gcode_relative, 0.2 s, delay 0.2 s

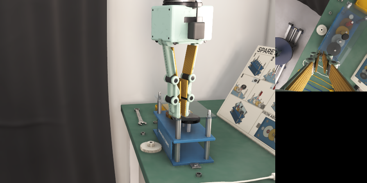R 508 -568 153, 0 0 -100, 35 -94 0, 12. Base. Camera -143 -348 370, 95 -17 -25, -18 -98 0

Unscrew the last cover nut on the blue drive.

G91 G1 X0.0 Y0.0 Z0.0 A0.1 B0.1 C17.9 S0.3
